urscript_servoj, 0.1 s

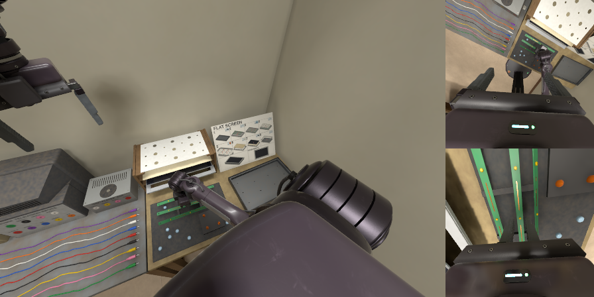R joints 7 -1 -11 80 -10 -86 -44, 476 -138 47, 0 0 -100, -91 41 0, 24. L joints 148 -6 -134 68 -77 71 147, 511 25 604, 0 0 -100, 0 -100 0, 110. Torso joints 921. Base. Head -43 47. Camera 114 -55 805, 50 -46 -73, -68 -73 0
servoj([0.1139, -0.0115, -0.1889, 1.3953, -0.1805, -1.5007, -0.7757]) # right
rq_move(200) # right
servoj([2.5885, -0.0989, -2.3443, 1.1818, -1.3409, 1.2366, 2.5613]) # left
rq_move(0) # left
set_torso([0.921])
set_base([0.000, 0.000, 0.0000])
set_head([-0.7477, 0.8210])

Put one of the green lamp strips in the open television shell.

servoj([0.1281, -0.0049, -0.2034, 1.3318, -0.1699, -1.4574, -0.7650]) # right
servoj([2.5890, -0.0982, -2.3434, 1.1830, -1.3412, 1.2360, 2.5616]) # left
set_base([0.000, 0.000, -0.0001])
set_head([-0.7462, 0.8209])
